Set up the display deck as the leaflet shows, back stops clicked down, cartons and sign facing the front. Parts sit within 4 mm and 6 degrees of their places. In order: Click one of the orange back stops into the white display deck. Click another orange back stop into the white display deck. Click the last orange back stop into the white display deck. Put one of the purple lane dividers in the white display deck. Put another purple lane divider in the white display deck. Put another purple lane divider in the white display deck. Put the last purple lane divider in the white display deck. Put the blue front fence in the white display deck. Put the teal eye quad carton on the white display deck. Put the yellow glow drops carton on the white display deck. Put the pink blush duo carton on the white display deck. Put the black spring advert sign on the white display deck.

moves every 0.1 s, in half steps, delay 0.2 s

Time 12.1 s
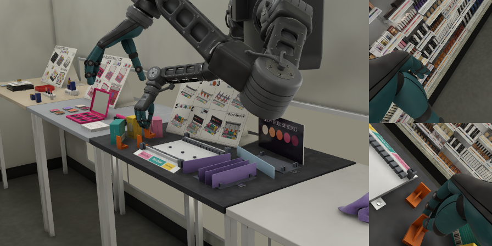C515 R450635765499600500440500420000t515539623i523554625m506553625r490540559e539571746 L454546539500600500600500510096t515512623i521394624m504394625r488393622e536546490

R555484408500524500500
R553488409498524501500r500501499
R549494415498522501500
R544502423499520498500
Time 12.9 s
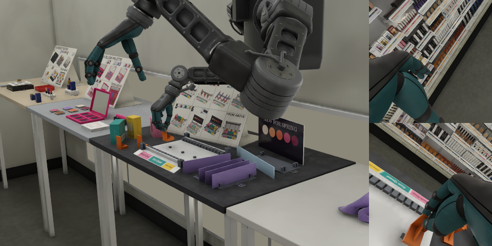C515 R470630731501600500418501443000t515539623i523554625m506553625r490542556e575576733 L454546539500600500599500510096t515512623i521394624m504394625r488393622e536546490

hold
hold
R501504502499498503500
R503508501499496507500
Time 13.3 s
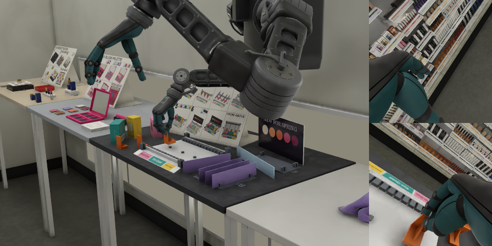C515 R470632729500600499417500445000t515539623i523554625m506553625r490542556e576577731 L454546539500600500599500510096t515512623i521394624m504394625r488393622e536546490

R505510502495494509500
R505510502495494509500
R503512503497494508500
R503514501497494508500
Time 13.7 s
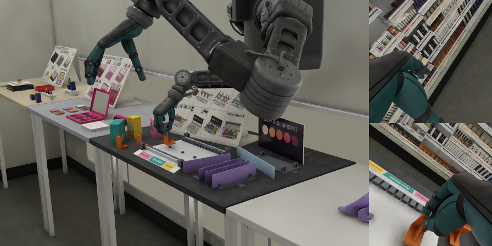C515 R471633729496600498418496443000t515539623i523554625m506553625r490542556e577577730 L454546539500600500599500510096t515512623i521394624m504394625r488393622e536546490

R502514499
R500512500
hold
R500502500
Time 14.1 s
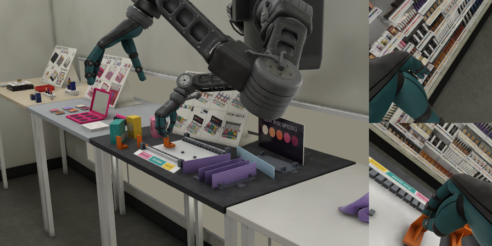C515 R471636730492600495421490440000t515539623i523554625m506553625r490542556e578578729 L454546539500600500599500510096t515512623i521394624m504394625r488393622e536546490

hold
hold
R503506501t502519492i498490496m499490495r500501500
R505512502t503523490i497488495m499488494
R508516503t503523490
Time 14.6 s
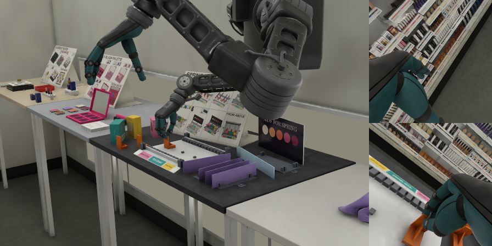C515 R471637730492600495421490440000t515539623i523554625m506553625r490542556e578578729 L454546539500600500599500510096t515512623i521394624m504394625r488393622e536546490

R510520504i497487494
R511522506t503522490m501487493
R514526507
Rt503523490i498487495m499488494
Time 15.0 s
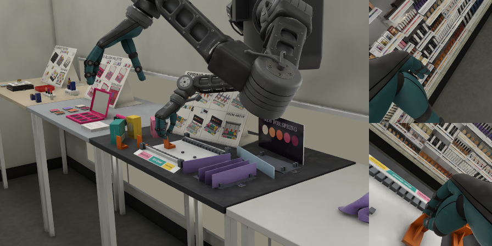C515 R471637730490599495421489440000t515541623i522554625m504553625r490543556e578578728 L454546539500600500599500510096t515512623i521394624m504394625r488393622e537546490

hold
R514524503
hold
R512522504
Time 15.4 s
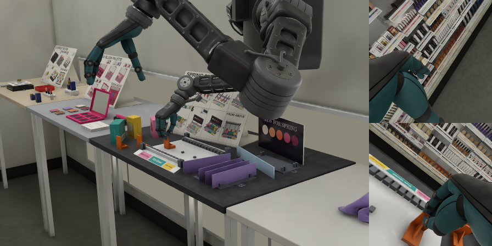C515 R471638730490599495421489440000t517542622i523555625m507554625r490543556e579578728 L454546539500600500599500510096t515512623i521394624m504394625r488393622e537546490

R510516502
R504510500
R502504499
R499498498
hold
